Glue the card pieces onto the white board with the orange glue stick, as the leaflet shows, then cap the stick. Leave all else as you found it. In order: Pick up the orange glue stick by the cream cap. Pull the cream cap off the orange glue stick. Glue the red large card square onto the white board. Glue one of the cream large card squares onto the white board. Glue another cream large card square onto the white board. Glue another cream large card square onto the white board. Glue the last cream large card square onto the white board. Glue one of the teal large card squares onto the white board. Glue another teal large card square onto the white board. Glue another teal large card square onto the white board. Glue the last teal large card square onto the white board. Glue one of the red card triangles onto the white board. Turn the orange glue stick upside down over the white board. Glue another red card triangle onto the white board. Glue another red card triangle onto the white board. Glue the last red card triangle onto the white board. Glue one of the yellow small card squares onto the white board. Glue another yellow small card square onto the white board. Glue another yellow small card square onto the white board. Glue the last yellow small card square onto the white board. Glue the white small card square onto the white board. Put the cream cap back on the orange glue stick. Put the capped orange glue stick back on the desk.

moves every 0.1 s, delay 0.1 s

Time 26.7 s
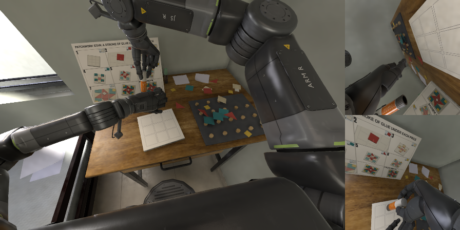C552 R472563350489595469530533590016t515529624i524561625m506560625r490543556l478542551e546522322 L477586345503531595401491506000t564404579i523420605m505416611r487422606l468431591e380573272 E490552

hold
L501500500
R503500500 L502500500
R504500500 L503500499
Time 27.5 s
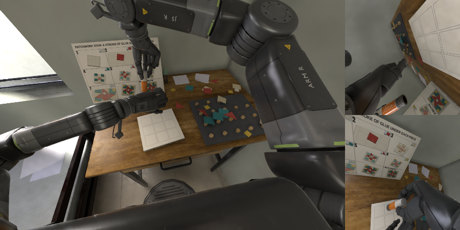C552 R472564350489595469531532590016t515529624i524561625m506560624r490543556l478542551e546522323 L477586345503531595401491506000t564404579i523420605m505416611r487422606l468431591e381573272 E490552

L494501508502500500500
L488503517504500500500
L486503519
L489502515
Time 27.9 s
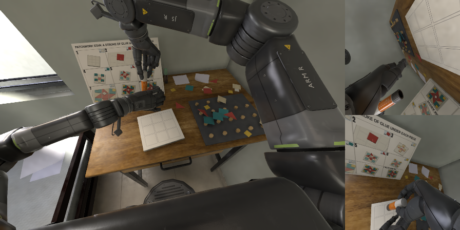C552 R472564350489595469531532590016t515529624i524561625m506560624r490543556l478542551e546522323 L473588350503528596401491506000t564404579i523420605m505416611r487422606l468431591e380573270 E490552

L491501512
L491502511
L490501510
L490500508
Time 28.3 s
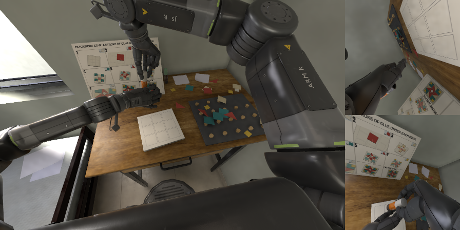C552 R472564350489595469531532590016t515529624i524561625m506560624r490543556l478542551e546522323 L469588355503528596401491506000t564404579i523420605m505416611r487422606l468431591e379571270 E490552

L490498503
L491498499
hold
hold
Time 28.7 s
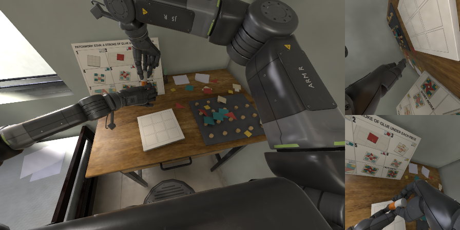C552 R472564350489595469531532590016t515529624i524561625m506560624r490543556l478542551e546522323 L465588356503528596401491506000t564404579i523420605m505416611r487422606l468431591e377569268 E490552

hold
hold
hold
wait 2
L501498498
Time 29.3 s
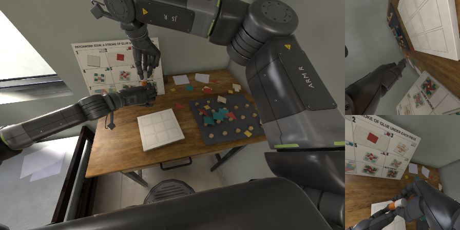C552 R472564350489595469531532590016t515529624i524561625m506560624r490543556l478542551e546522323 L465588356503528596401491506000t564404579i523420605m505416611r487422606l468431591e377568268 E490552

hold
hold
hold
Li499513493m500514492r501513492l501511493
hold
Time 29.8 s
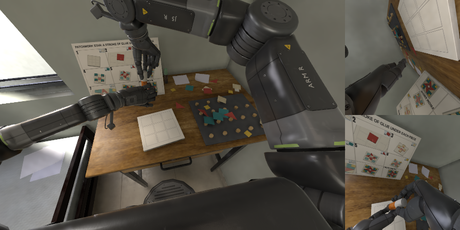C552 R472564350489595469531532590016t515529624i524561625m506560624r490543556l478542551e546522323 L465588356503528596401491506000t564404579i523423603m505419610r487425604l469433590e376568268 E490552

Li499512492m500514492r501513492l501510493
Li500510491m500512490r500511490l500498502
Li500509491m500511490r500510490
Li500508490m500509489r500508489
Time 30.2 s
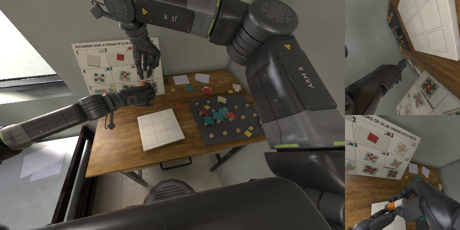C552 R472564350489595469530533590016t515529624i524561625m506560625r490543556l478542551e546522323 L465588356503528596401491506000t564404579i522437593m505435599r488440593l469440586e376568268 E490552

Li500506490m500507489r500506489
Li500506490m500506489r500506489
Li500506489m500507488r500506489
Li500506489m500507488r500500501
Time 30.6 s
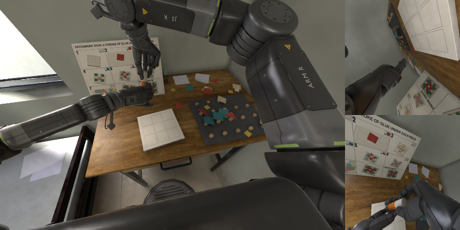C552 R472564350489595469531533590016t515529624i524561625m506560625r490543556l478542551e546522323 L465588356503528596401491506000t564404579i522446580m505445584r488449579l469437588e376568268 E490552

Li500505489m500505490
Li501500500m500500499r500500499l500503498
Lt498499500i500500499m500500499r500501499
Lt496498500i500500499m500500499r500501498l501503498
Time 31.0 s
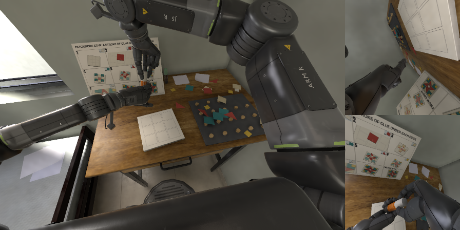C552 R472564350489595469530533589016t514530624i524561625m506560625r490543556l478542551e546522323 L465588356503528596401491506000t564404579i523450572m505450577r488450578l469439587e376568268 E490552

Lt495498499i499500498r500501498l501503497
L502499500500501501500i500500498m500500497l501503497
Lt496499499i500500498m500500497r500501497l500503497
L502499500500500501500t496498499i500500497m500501496r500501497
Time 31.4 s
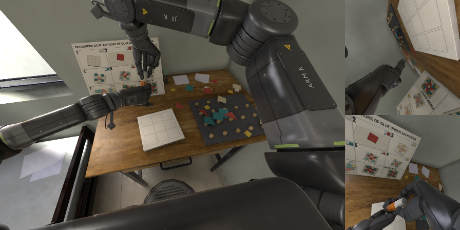C552 R472564350489595469530533589016t514530624i524561625m506560625r490543556l478542551e546522323 L465588356504528596401490507000t559402579i522450570m505451575r488450577l470442584e377568268 E490552

L502500500500500501500t496498499i500500497r500501497l500502499
L503500501i500500497m500500496r500501497l500501499
Rt503514496i498492498m500492497 L502500501500501501500i500500497m500500496r500501497l500501499
Rt503516495i498491497m500491496 L502499501500500502500t499500500i500500497l500501499
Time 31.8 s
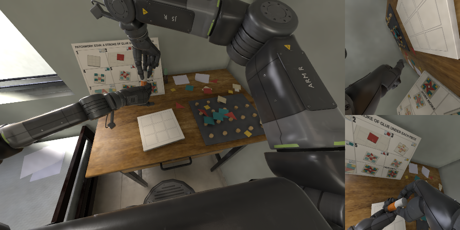C552 R472564350489595469530533590016t514530624i524561625m506561625r490543556l478542551e546522323 L466588357504528596401488507000t555400578i523450565m505452571r488452573l470444582e377567269 E490552

Rt504517495i498490497m500490496 L502499501500500502500i500500497m500500496r500501497l500501499
hold
L503499500499501501500i500500497m500500497r500500497l500501499
L503499500m500500497r500500497
